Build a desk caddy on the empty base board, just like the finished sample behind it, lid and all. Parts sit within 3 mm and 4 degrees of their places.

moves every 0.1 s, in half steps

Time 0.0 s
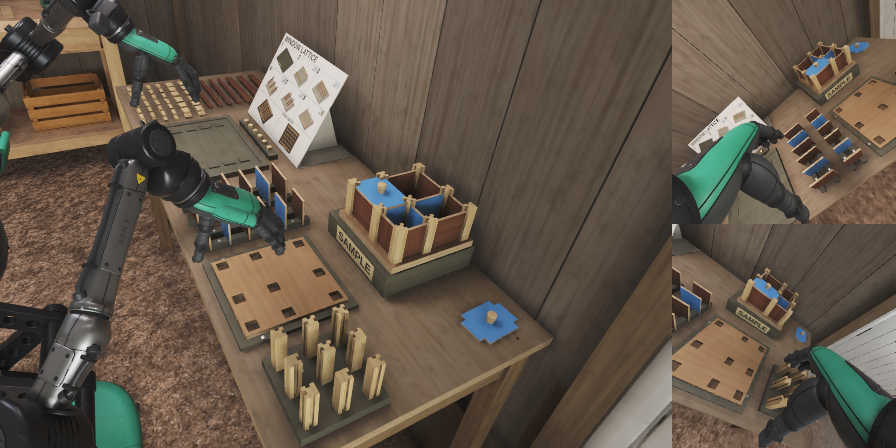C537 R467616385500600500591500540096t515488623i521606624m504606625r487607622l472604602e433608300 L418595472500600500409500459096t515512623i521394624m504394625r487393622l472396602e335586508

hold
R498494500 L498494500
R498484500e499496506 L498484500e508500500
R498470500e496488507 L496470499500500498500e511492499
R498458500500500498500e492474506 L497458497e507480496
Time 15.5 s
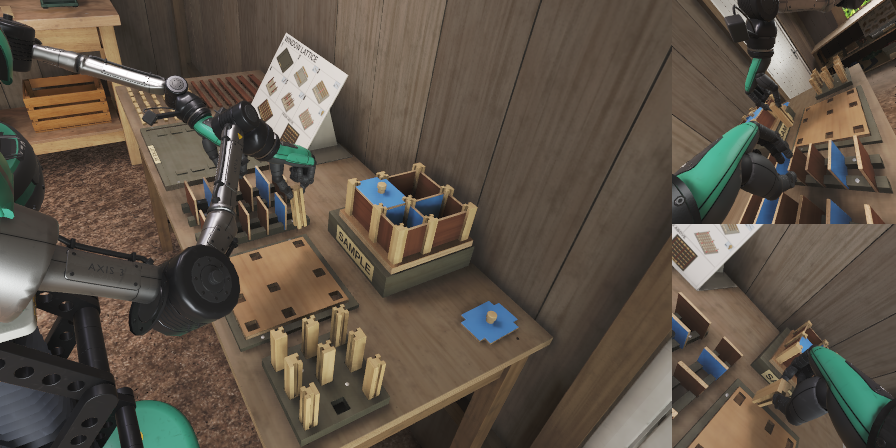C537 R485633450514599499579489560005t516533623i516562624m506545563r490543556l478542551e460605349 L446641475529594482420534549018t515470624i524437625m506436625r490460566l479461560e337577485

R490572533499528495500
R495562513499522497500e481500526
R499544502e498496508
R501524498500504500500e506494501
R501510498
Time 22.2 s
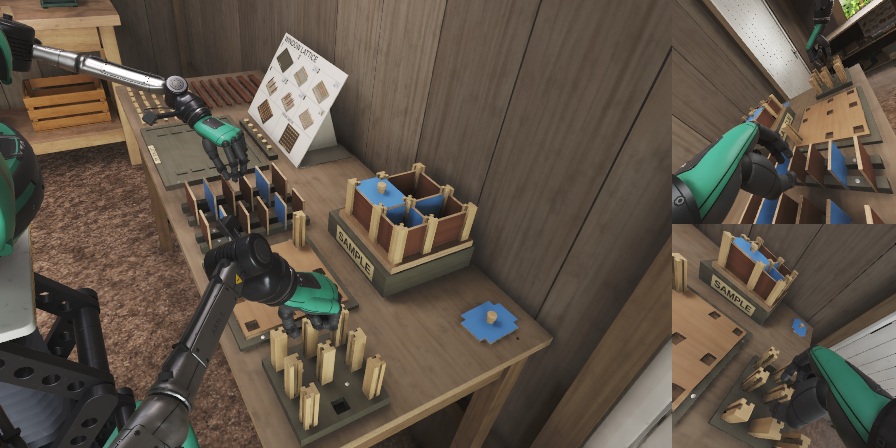C537 R497640365501600501587498549019t515523624i515571626m506543574r490540566l479539560e458585271 L446641475529594482420534549018t515470624i524437625m506436625r490460566l479461560e337577485

R513502390
R511502400
R510502418
R507506444
R504512472
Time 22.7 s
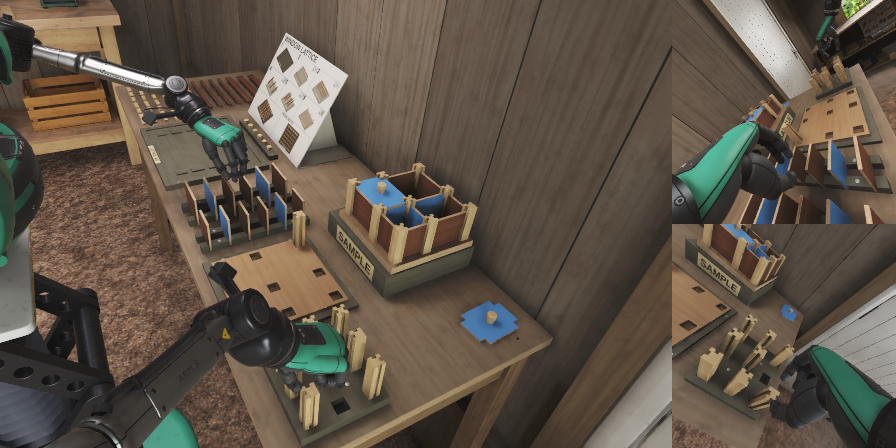C537 R499642345501600501587498549019t515523624i515571626m506543574r490540566l479539560e451559259 L446641475529594482420534549018t515470624i524437625m506436625r490460566l479461560e337577485

R501512494
hold
hold
hold
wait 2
R498512499497500501500
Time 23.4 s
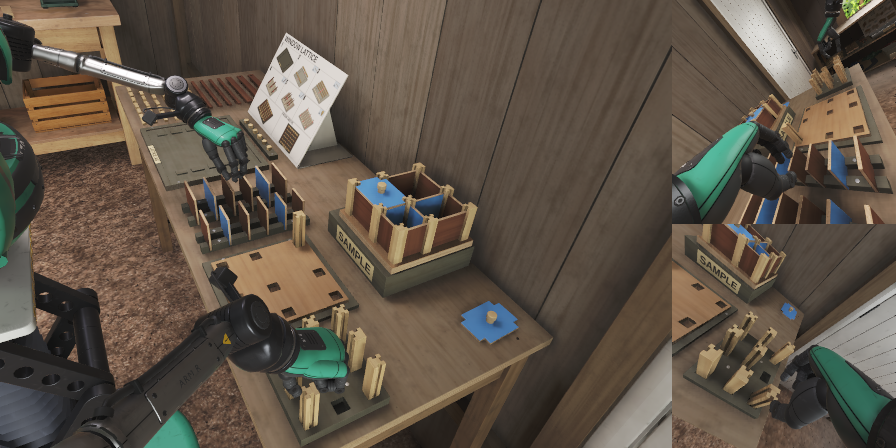C537 R499643345501600501587499549019t515523624i515571626m506543574r490540566l479539560e451559259 L446641475529594482420534549018t515470624i524437625m506436625r490460566l479461560e337577485

R497526498
R497532498497500501500
R498530499t500502500i500498500
R500520500t500505499i500495499r500500499
R499512502t500502500i500498500r500500499
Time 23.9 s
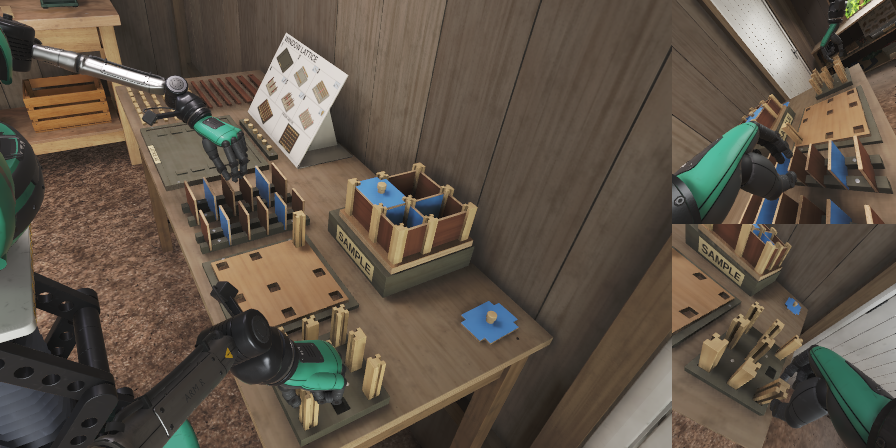C537 R498650345500600499587500549014t515526624i515568625m506543574r490540566l479539560e451564260 L446641475529594482420534549018t515470624i524437625m506436625r490460566l479461560e337577485

R500504500t500505499i500495499
Rt500499500i500501500r500500501
hold
Rt500500501i500499501
Rt500503500i500497500
Rt500504500i500495500
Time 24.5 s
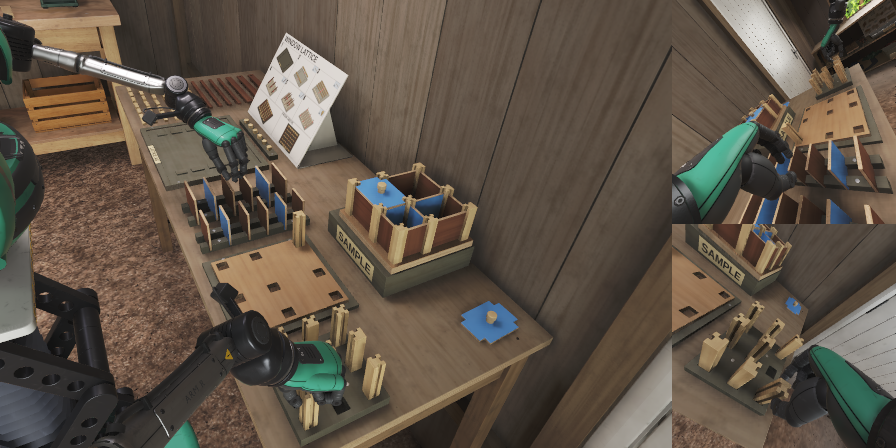C537 R498650345500600499587500549012t515527624i516566626m506543574r490540567l479539560e451564260 L446641475529594482420534549018t515470624i524437625m506436625r490460566l479461560e337577485

Rt500505500i500494500
hold
Rt500499500i500498499r500500499
Rt501515495i502484494m500500499r500500498l500500499
Rt503531487i505470486m500500497r500500497l500500497
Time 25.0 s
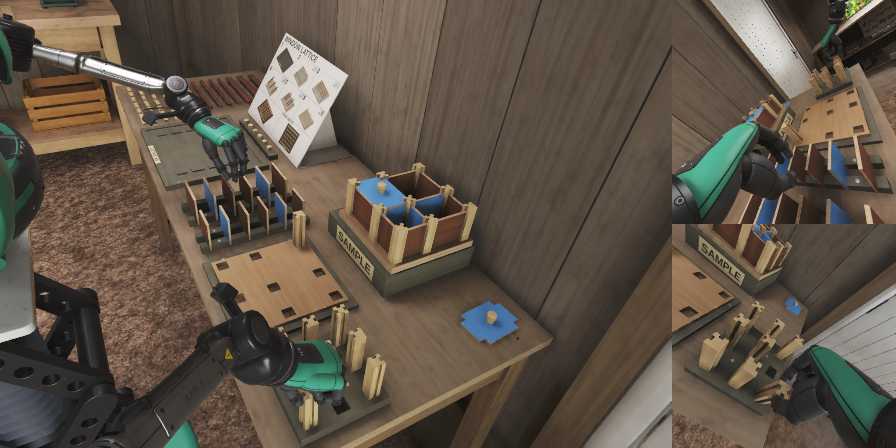C537 R498650345501600499587500549008t515530624i515561625m506543574r490540566l479539559e451564260 L446641475529594482420534549018t515470624i524437625m506436625r490460566l479461560e337577485

Rt505541479i508463479r500500497l501500497
R500496500t505539480m500500497r500500497
R500488500t505539480i507463478m500500497r500500497l501501497
R500480500m500500497r500500497
R500472500500498500500m500500497r500500497l500500498
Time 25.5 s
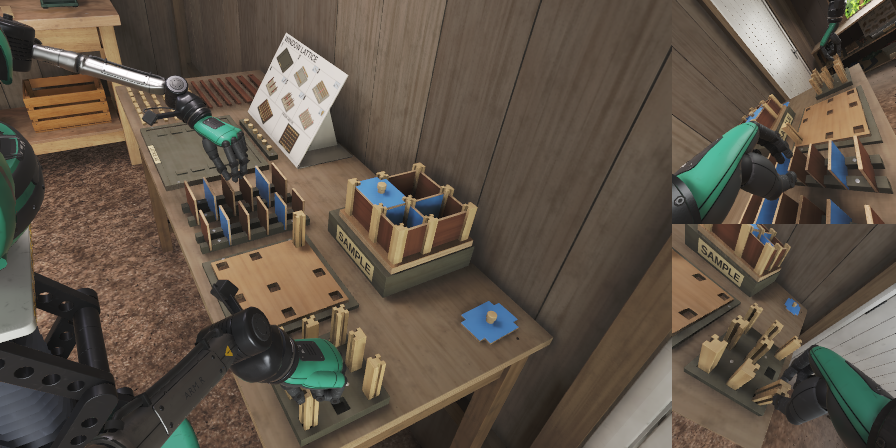C537 R499648345501600499587500549005t515532624i516561625m507544569r490540561l479540555e451563260 L446641475529594482420534549018t515470624i524437625m506436625r490460566l479461560e337577485

R499460502500492500500t506538480m500500497r500501497l500500498
R500448500499484497500
R500430500499476497500m500500497r500501498l500501498
R499416502499470497500
R495406513499466497500m500500497r500501498
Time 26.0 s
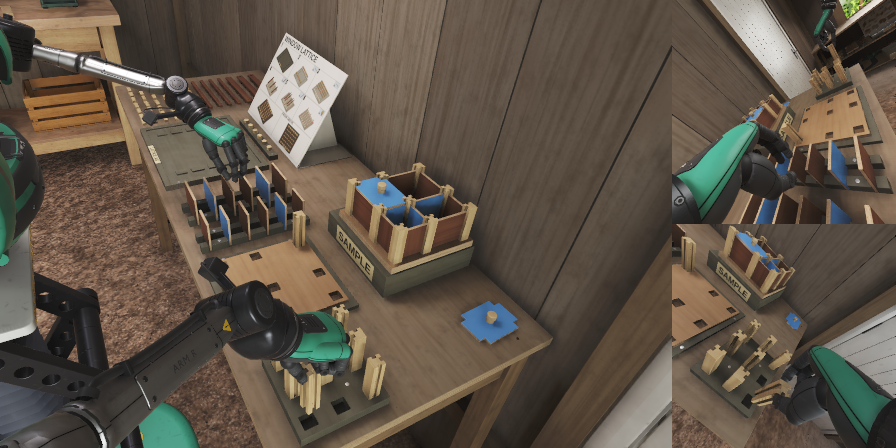C537 R498633345503600499578499562005t515533623i516561625m507544565r490541558l479540552e448550258 L446641475529594482420534549018t515470624i524437625m506436625r490460566l479461560e337577485

R488410530499464497500e483460497
R477434556501462498500m500501499r499501499l500501499
R470462577501462498500
R464492590501462498500
R463512592501464498500r500501499
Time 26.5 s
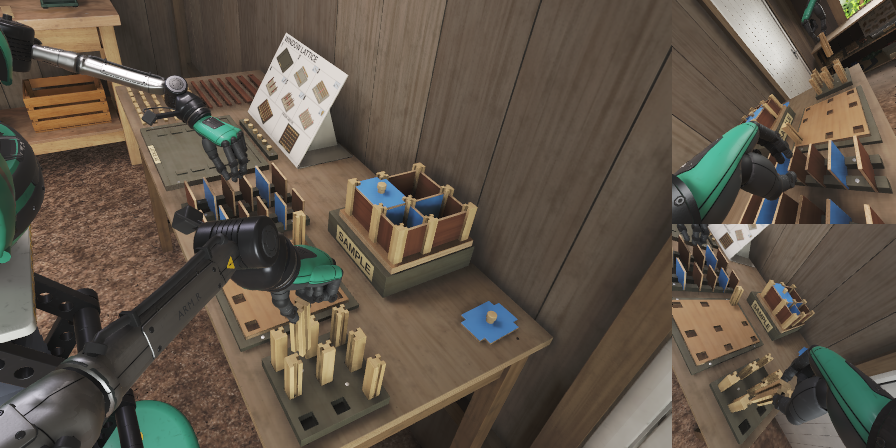C537 R492619360506600500553497585005t515533623i516561625m507545563r490542556l478541551e451557260 L446641475529594482420534549018t515470624i524437625m506436625r490460566l479461560e337577485

R465524593502464497500
R465526593502464497500e535628564
R462528594502462497500
R461528593502462497500
R462530591502464497500
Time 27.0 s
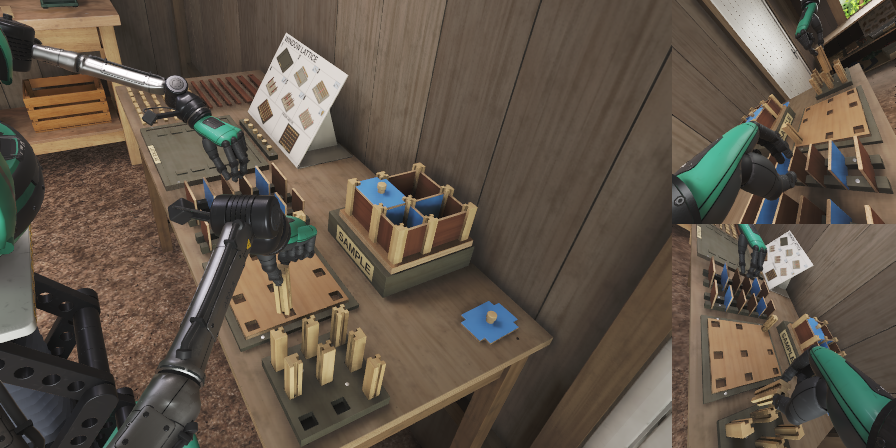C537 R483626384508600503522495597005t515533623i516561625m507545563r490543556l478541551e460589276 L446641475529594482420534549018t515470624i524437625m506436625r490460566l479461560e337577485

R463530592502464497500
R464530590504464498500
R464528590504462498500
R463528589504462498500
R463528589504464498500
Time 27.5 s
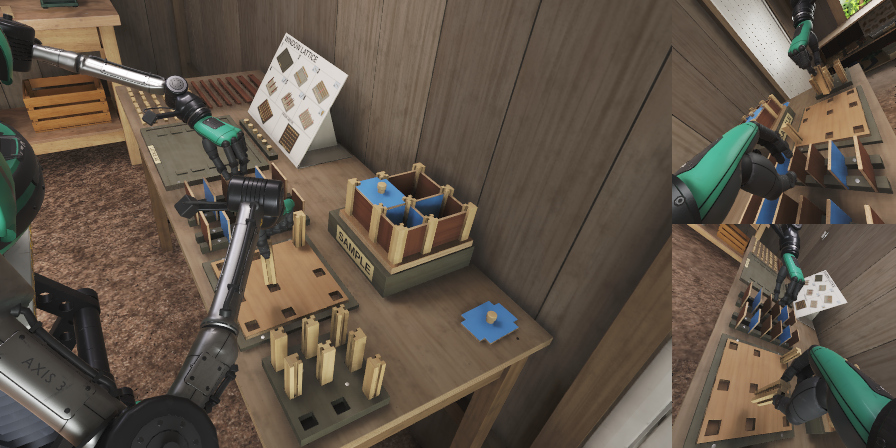C537 R474634408508599508489493599005t515533623i516561625m507545563r490543556l478541551e465602299 L446641475529594482420534549018t515470624i524437625m506436625r490460566l479461560e337577485

R464530590504464498500
R464528590504464500500
R467526585504466500500
R470524577504468498500
R474522561504474498500
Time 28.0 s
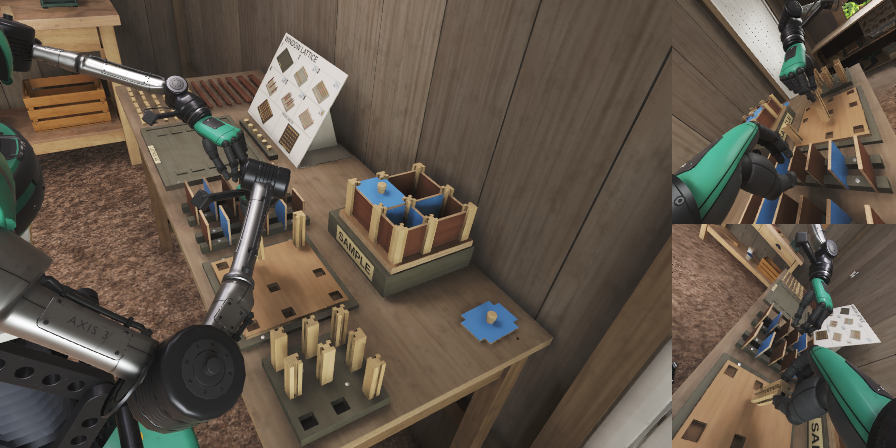C537 R466641431506599512458491591005t515533623i516561625m507545563r490543556l478541551e466606322 L446641475529594482420534549018t515470624i524437625m506436625r490460566l479461560e337577485

R480518546503480499500
R491516525
R498514508
hold
hold
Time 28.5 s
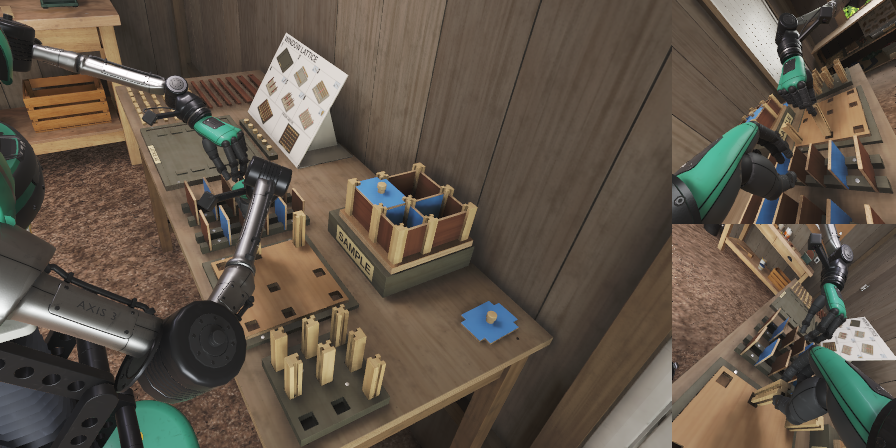C537 R463645437506599514451491586005t515533623i516561625m507545563r490543556l478541551e465607329 L446641475529594482420534549018t515470624i524437625m506436625r490460566l479461560e337577485

hold
hold
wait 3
R501500498502502501500
R501500498504508500500
R499502497504510500500
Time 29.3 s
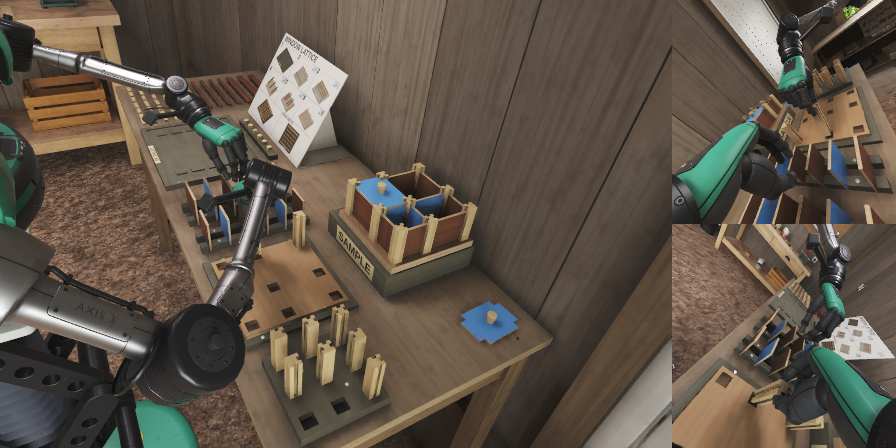C537 R463645437506599515453489587005t515533623i516561625m507545563r490543556l478541551e464608327 L446641475529594482420534549018t515470624i524437625m506436625r490460566l479461560e337577485

R498504499
R500508500
R500510500
R498508499
hold
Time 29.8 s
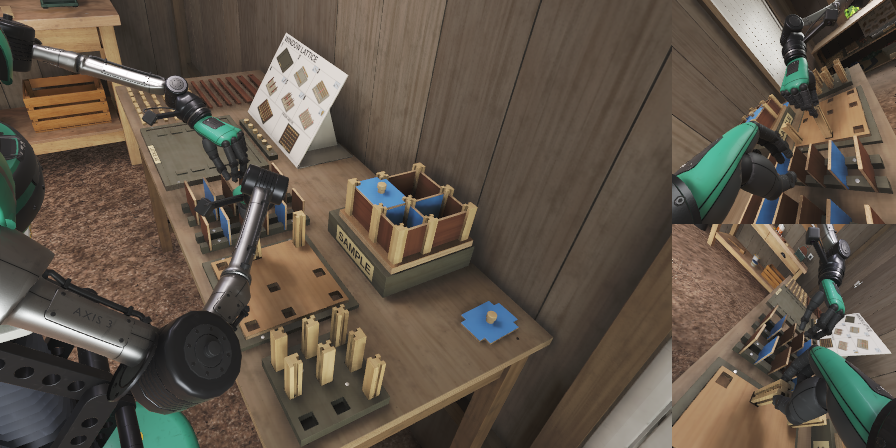C537 R463647437506599516455488589005t515533623i516561625m507545563r490543556l478541551e464609326 L446641475529594482420534549018t515470624i524437625m506436625r490460566l479461560e337577485

R499502495
R500502493
R499502497497500501500
R502504504493500500500
R503504511489500503500
